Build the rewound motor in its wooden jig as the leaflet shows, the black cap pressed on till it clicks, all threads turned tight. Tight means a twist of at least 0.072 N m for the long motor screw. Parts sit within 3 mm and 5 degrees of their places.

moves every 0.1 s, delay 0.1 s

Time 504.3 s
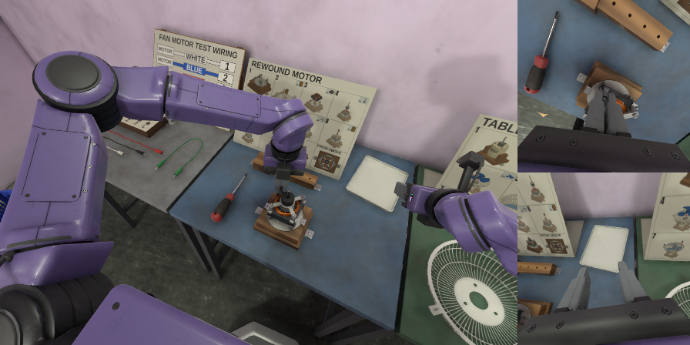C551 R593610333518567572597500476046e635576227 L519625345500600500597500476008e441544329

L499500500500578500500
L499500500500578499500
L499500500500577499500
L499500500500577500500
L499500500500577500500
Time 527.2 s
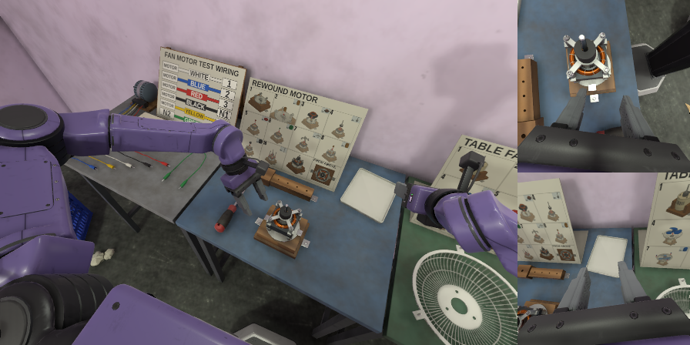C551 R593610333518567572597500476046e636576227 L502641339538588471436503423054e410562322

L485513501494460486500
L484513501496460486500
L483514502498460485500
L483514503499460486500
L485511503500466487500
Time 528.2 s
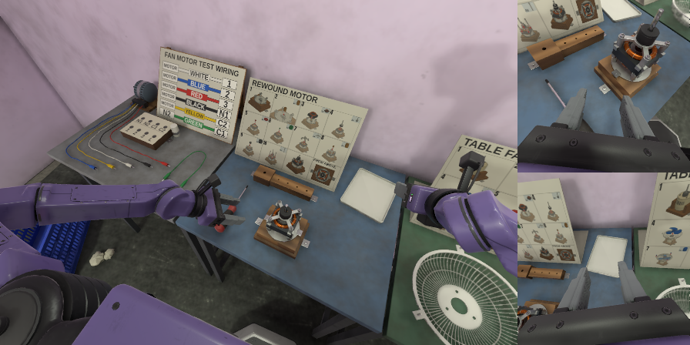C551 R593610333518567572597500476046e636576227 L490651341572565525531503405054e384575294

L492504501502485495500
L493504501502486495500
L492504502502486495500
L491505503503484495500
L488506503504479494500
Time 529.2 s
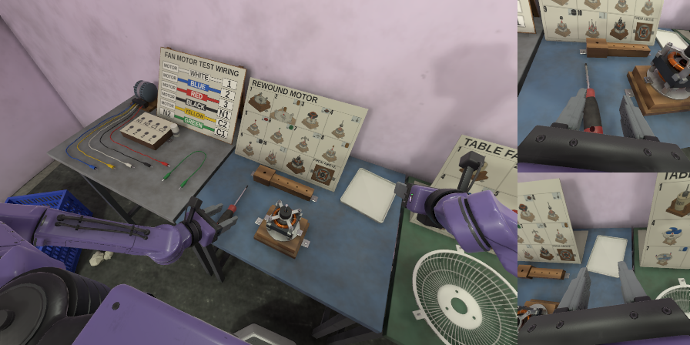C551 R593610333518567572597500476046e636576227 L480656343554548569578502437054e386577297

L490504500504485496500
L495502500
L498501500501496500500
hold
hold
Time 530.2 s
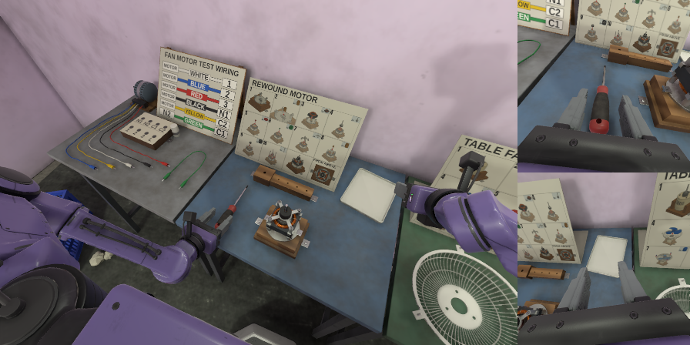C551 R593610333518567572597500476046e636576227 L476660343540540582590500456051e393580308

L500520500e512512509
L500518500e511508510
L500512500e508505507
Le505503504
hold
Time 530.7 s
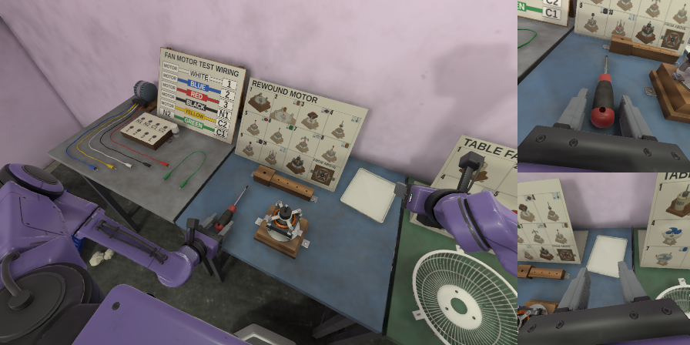C551 R593610333518567572597500476046e636576227 L476668343541540582590500456051e399584312

hold
L500499499500500500460
L500500499500500500460
L500500500500500500460
L500500500500500500490
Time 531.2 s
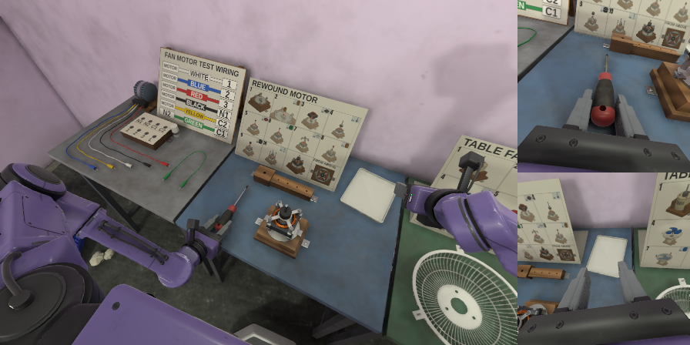C551 R593610333518567572597500476046e636576227 L476668343541540582590500456033e399585312

L500500500500500500490
L500500500500500500490
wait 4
R493504498502495501500 L500486500
R485509496504489501500 L502472502
R476515494506483502500 L511459512499499501500
R471518491507480502503 L521454522498498501500
R468519491507478503500 L531453532497497502500
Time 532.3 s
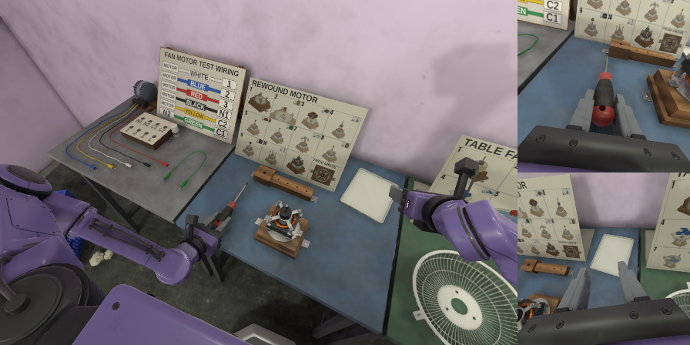C551 R590612332510564576599502485046e636577224 L477662343540541582590500456032e395581309

R467520491507477503500 L537453537495496502500
R467520491508477503500 L539453536493496503500
R466520490508477503500 L539451532490496504500
R467520489508477503500 L538448524486495506500
R466520489508476503503 L537446516482495507500
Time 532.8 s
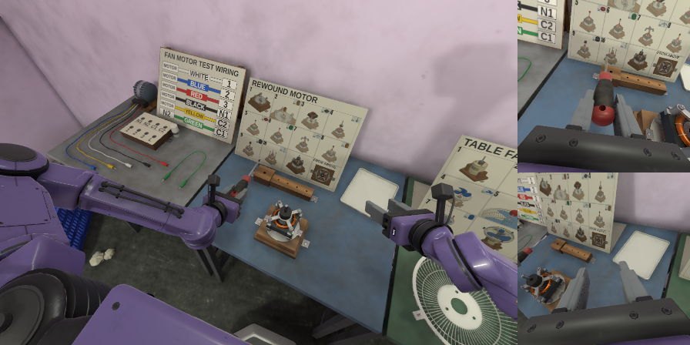C551 R576621328483556581598505517049e636580217 L491643358534549580592500461032e400572315

R467520489508476503500 L535445505475494509500e532457518
R467520489508476503500 L533445496469494511500e536455515
R467520488508477503500 L530447485463494513500e538456513
R467519487508477503500 L527450478460495513500e543462512
R466519487508477503500 L524454473457496512500
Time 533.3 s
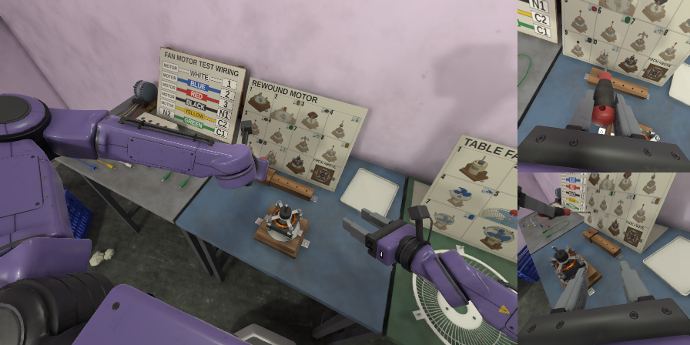C551 R562629324454546576587505549052e636582216 L505620361519578559595501469032e414555323

R467519488508477502500 L522457472457496512500
R470518489507479502503e499477539 L521460474456496512500
R475516490506482501500 L520462476457497511500
R483513491504486501500 L520466479458497511500
R488509493503490501500 L519472482462497509500
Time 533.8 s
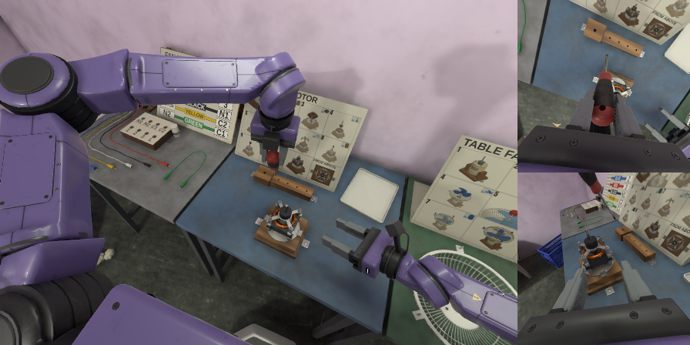C551 R549637319431536563568501574055e635577228 L514602350500600503597501474032e433544327

R493505496 L514490488472498507500
R496502498 L508507494484498503500
R498500499500499500500 L502514498
hold
L499503500500500500500
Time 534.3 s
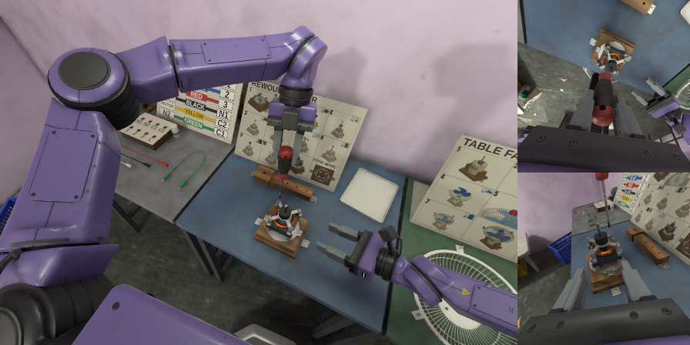C551 R546639317425534557561500579055e634575233 L519598345492594467597500477032e447544329

R500500500
hold
L500500500
L499501500
L499503501
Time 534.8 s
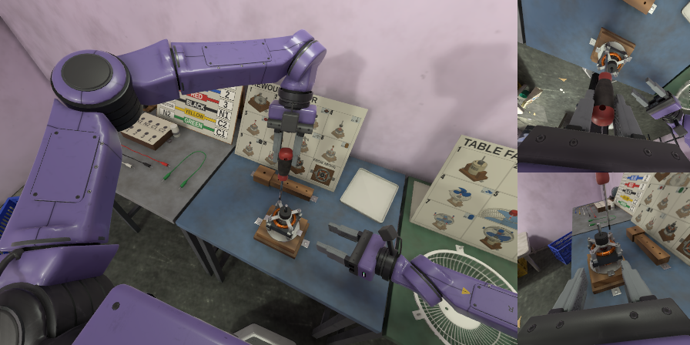C551 R546639317425534557561500580055e634574234 L519599345492594467597500477032e447544329

L500503501
hold
L501500500500504500500
L500500500500512500500
L500501499500519500500
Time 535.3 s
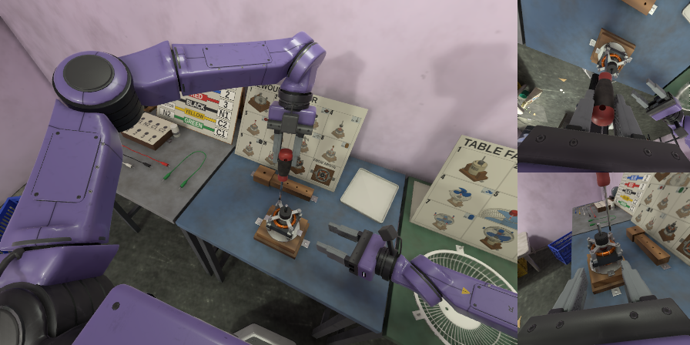C551 R546639317425534557561500580055e634574234 L520600346492594467597500476032e448545329

L500502499500524500500
L500501500500525501500
L500500500500525501500
L500500500500525500500
L500501499500525500500
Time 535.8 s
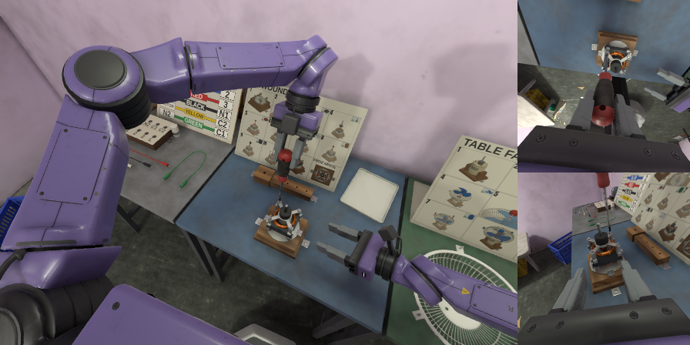C551 R546639317425534557561500580055e634574234 L520601346482594470585500447032e453542328

L500501499500525500500
L500501499500525500500
L500500500500525500500
L500500500500525500500
L500500500500525500500
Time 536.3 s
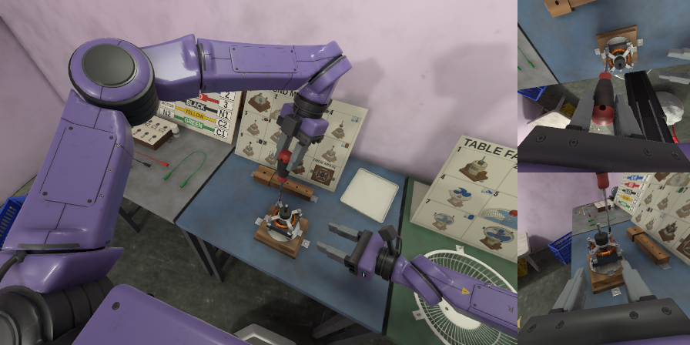C551 R546639317425534557561500580055e634574234 L520601345472594479560500420032e457539326

L500501499500525500500
L500501499500525500500
L500500499500525500500
L500500500500525500500
L500500500500525500500
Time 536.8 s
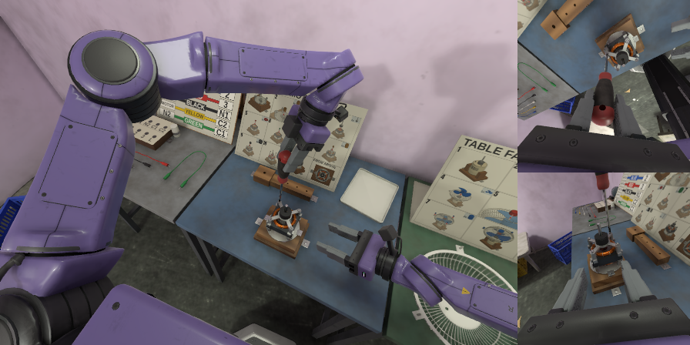C551 R546639317425534557561500580055e634574234 L520602345466594490528500404032e459537325

L500501500500525499500
L500501500500525499500
L500501500500525499500
L500500500500525500500
L500501500500525500500
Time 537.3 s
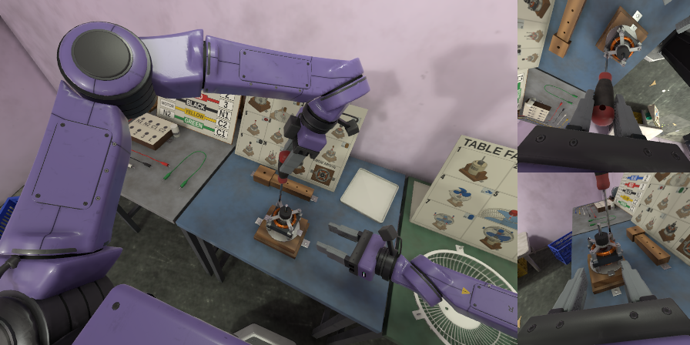C551 R546639317425534557561500580055e635574234 L520602345465594503492500400032e459534323

L500500500500525500500
L500500500500525500500
L500500500500525500500
L500500500500525500500
L500500500500525500500
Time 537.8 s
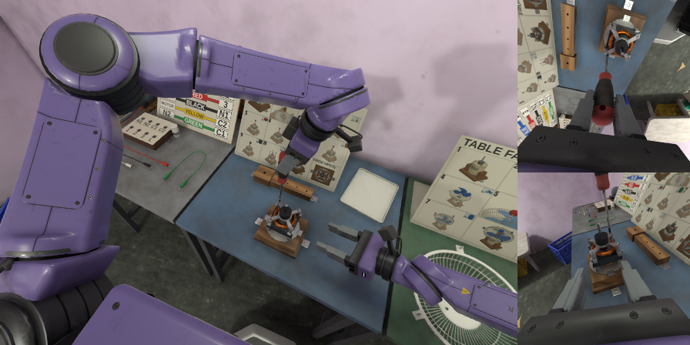C551 R546639317425534557561500580055e634574234 L520602345468594515457500410032e456532322

L500500500500525500500
L500501500500525500500
L499501500500525500500
L499500501500525500500
L500500501500526500500
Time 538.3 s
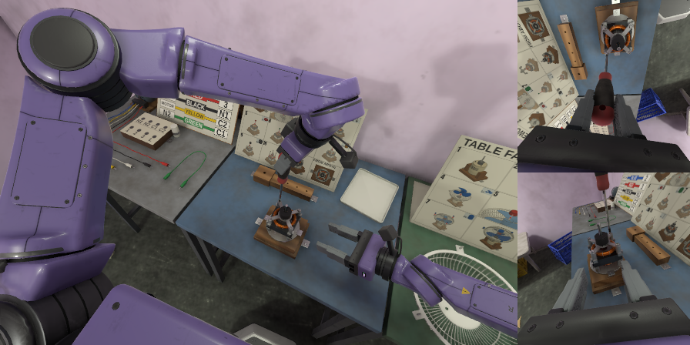C551 R546639317425534557561500580055e634574234 L519602345475594525428500430032e452531322

L500501501500526500500
R500500500 L500501500500523500500
L500501500500518500500
L500501500500513500500
L500500501500497500500
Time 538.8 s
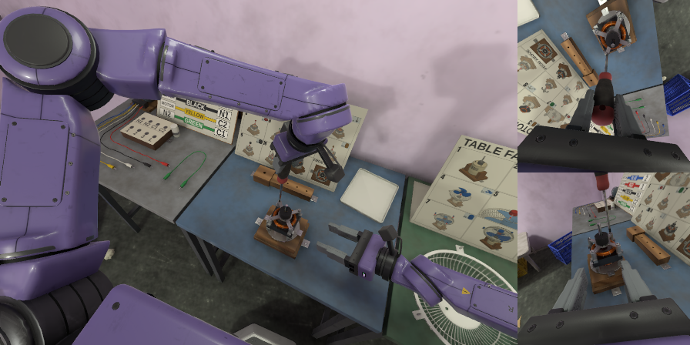C551 R546639317425534557561500580055e635574234 L519602345485594532410500457032e446530322

hold
hold
L500500500
hold
hold
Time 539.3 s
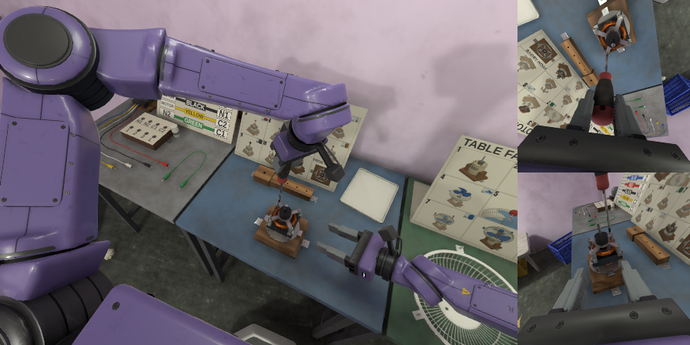C551 R546639317425534557561500580055e634574234 L519602345484594531411500455032e447530321

L500499500500497500500
L500497500500496500500
L501492500500496500500
L500489500500493500500
L500491500500477500500
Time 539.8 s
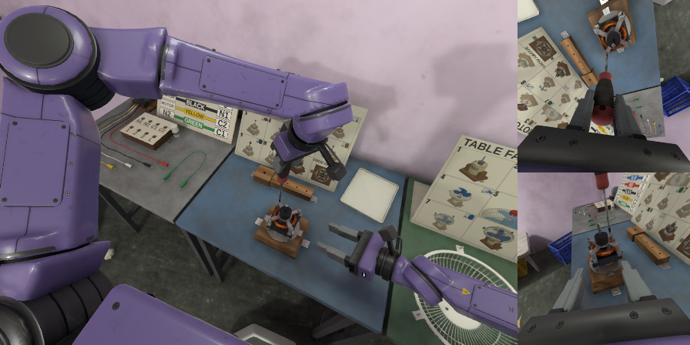C551 R546639317425534557561500580055e634574234 L519601345483594531412500452032e447530321

L500495500500460500500
L501499500500447500500
L502500500500442500500
L502500500501441500500
L500500500501441500500
